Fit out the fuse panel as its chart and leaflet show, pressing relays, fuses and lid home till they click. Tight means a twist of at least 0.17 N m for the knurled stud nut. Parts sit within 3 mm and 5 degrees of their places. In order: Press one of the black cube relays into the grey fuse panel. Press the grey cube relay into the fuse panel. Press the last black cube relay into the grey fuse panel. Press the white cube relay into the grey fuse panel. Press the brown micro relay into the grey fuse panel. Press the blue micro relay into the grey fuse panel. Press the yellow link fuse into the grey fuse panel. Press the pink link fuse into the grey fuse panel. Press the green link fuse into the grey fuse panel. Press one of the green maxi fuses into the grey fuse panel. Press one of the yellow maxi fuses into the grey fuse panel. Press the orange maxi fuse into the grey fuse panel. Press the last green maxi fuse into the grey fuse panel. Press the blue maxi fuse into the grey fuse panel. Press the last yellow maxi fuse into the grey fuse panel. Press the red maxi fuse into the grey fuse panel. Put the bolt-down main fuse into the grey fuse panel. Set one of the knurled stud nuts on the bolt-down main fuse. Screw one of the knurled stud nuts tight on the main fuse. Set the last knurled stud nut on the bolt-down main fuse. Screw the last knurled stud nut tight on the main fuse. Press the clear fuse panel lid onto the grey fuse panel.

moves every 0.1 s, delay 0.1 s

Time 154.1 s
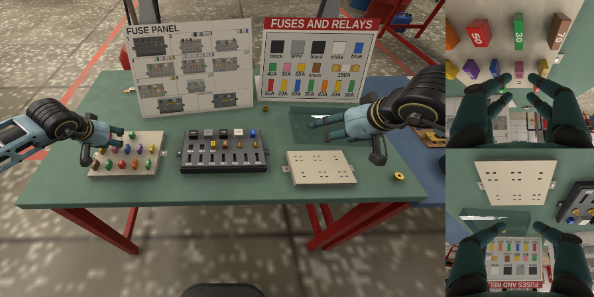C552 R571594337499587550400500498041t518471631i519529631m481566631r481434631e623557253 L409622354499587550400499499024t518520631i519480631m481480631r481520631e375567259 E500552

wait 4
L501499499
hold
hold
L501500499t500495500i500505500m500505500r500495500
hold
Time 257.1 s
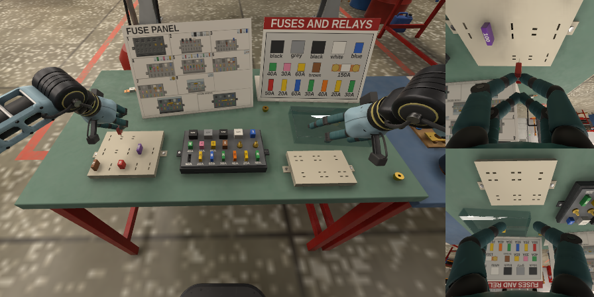C552 R571594337499587550400500498041t518471631i519529631m481566631r481434631e623557253 L421609361498586551400500498002t519507629i519489631m481496630r481505630e380565270 E500552

L564500477
L564500477
L564499477500500498500
L564499477e526508528
L564499477t500476485i500540469
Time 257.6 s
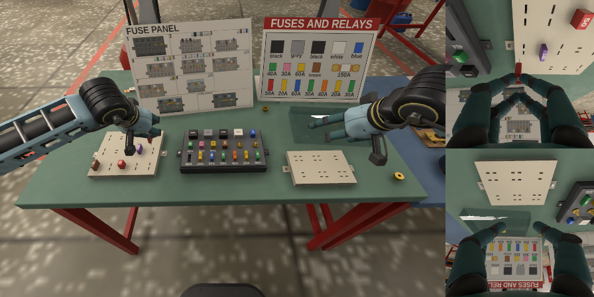C552 R571594337499587550400500498041t518471631i519529631m481566631r481434631e623557253 L450609352500586551400501498002t519507629i519489631m481496630r481505630e388569279 E500552

L561502478
L556506480
L544511484500501499500
L527517489
L513517494
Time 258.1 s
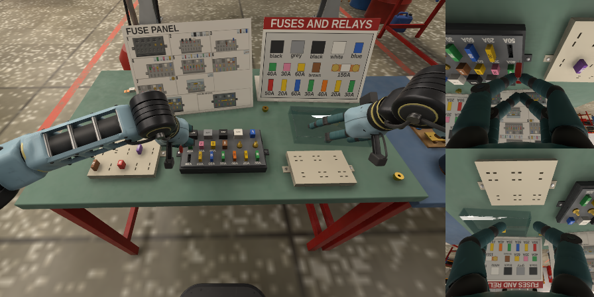C552 R571594337499587550400500498041t518471631i519529631m481566631r481434631e622557253 L469611345500586551400502498002t519507629i519489631m481496630r481505630e399574288 E500552

L504513497
hold
hold
hold
L499499499
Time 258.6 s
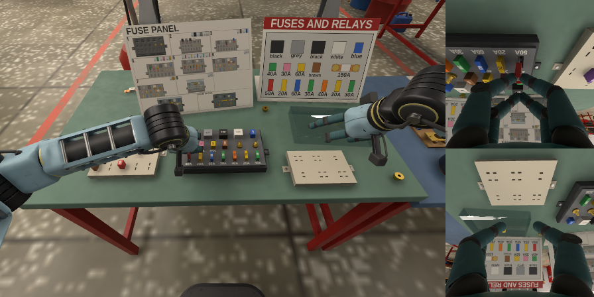C552 R571594337499587550400500498041t518471631i519529631m481566631r481434631e622557253 L471615344501586551400502499002t519507629i519489631m481496630r481505630e400575288 E500552

hold
hold
L498499499
hold
hold
L499499499
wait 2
L498501499501500498500
L497503499501501496500
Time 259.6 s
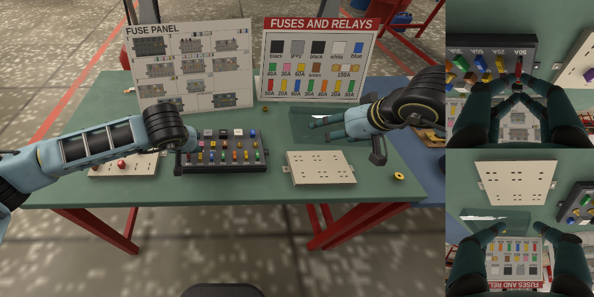C552 R571594337499587550400500498041t518471631i519529631m481566631r481434631e622557253 L471615344502586551400503499002t519507629i519489631m481496630r481505630e399575288 E500552

L497505499501501495500t500477486i500540468
L497507499
L499509499
L499510499
hold
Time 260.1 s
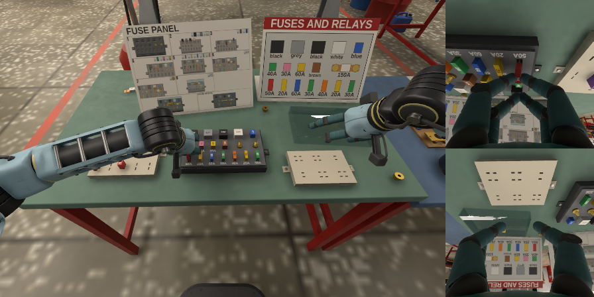C552 R571594337499587550400500498041t518471631i519529631m481566631r481434631e623557253 L470618344506586551400507500002t519507629i519489630m481496630r481505630e397577286 E500552

hold
hold
L499502499
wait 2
L499505499
L499508499
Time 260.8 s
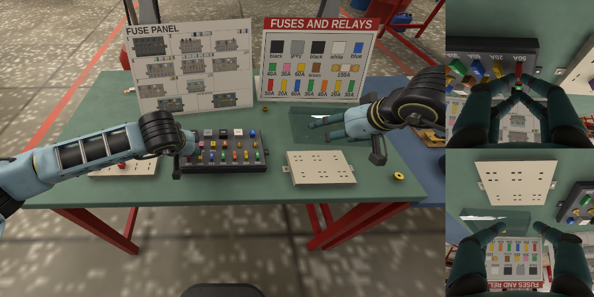C552 R571594337499587550400500498041t518471631i519529631m481566631r481434631e622557254 L470619344506585552400507500002t518507629i519489630m481496630r481505630e397577286 E500552

L499511499
L499512499
L499512499
L499512500
hold
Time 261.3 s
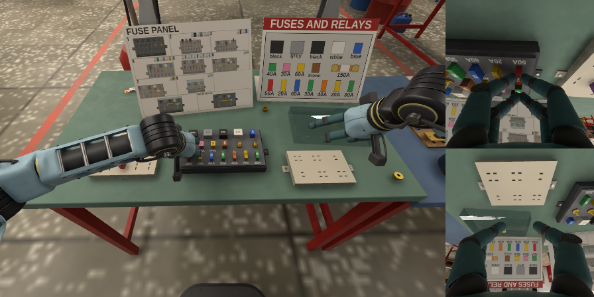C552 R571594337499587550400500498041t518471631i519529631m481566631r481434631e622557254 L470621345506585552400507500002t518507629i519489630m481496630r481505630e397578286 E500552

Lt501475484i500538471
L499505499
L499501499
L499498499
L499496499
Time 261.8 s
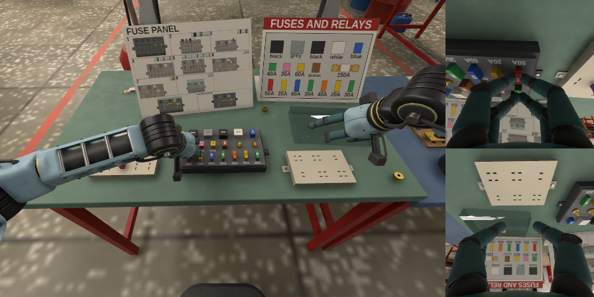C552 R571595337499587550400500498041t518471631i519529631m481566631r481434631e622557254 L470621345506586551400507500002t519507629i519489630m481496630r481505630e397578285 E500552

L499496499
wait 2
Lt500481489i500531480m500531478r500469478
Lt500493497i500512495m500512494r500488494
Lt500501500i500499500m500499500r500501500
Lt500503500i500497500m500497500r500503500
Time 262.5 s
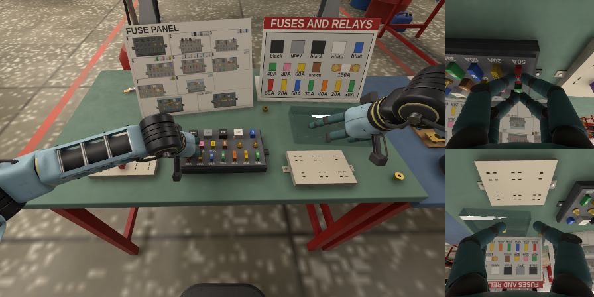C552 R571594337499587550400500498041t518471631i519529631m481566631r481434631e622557253 L470621344506586551400507500004t519508630i519488631m481495631r481506631e397578285 E500552

Lt500504500i500496500m500495500r500505500
hold
Lm500495500r500505500
Lt500502501i500501500m500494500r500505500
Lt500503501
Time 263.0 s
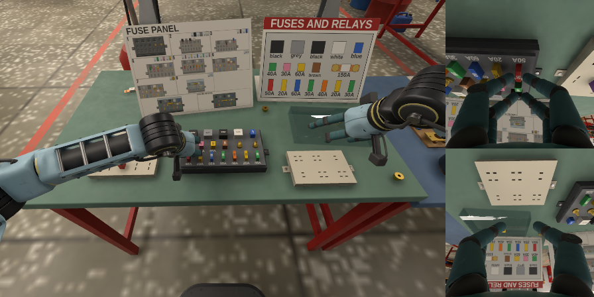C552 R571594337499587550400500498041t518471631i519529631m481566631r481434631e622557253 L470620344506586551400507500012t519512630i519484631m481489631r481512631e397578285 E500552

Li500501500r500503500
L500498499m500498500
L500488499t500501500
L499477499500502500500e499488504
L498472499499512501500
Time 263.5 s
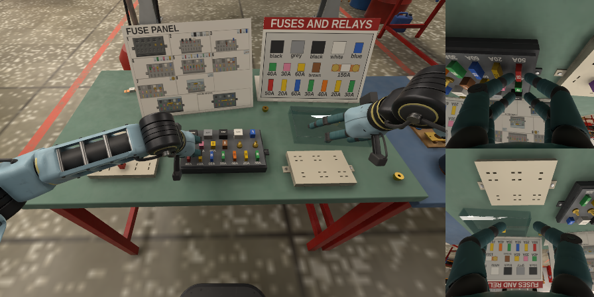C552 R571594337499587550400500498041t518471631i519529631m481566631r481434631e622557253 L470618344506586552400507500014t519515631i519485631m481485631r481515631e397576286 E500552

L496472499497523502500
L493477499496533503500
L490480499496539504500
L488484499496541505500
L486485499497542505500
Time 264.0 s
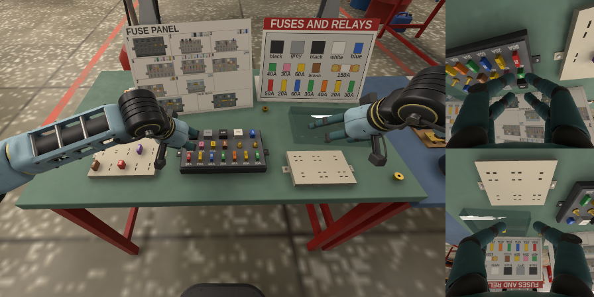C552 R571595337499587550400500498041t518471631i519529631m481566631r481434631e623557253 L469609344519588543406504535014t519515631i519485631m481484631r481515631e391570283 E500552

L485488498497542505500
L485489497498541505500
L489492497498530504500
hold
L498498499500507501500
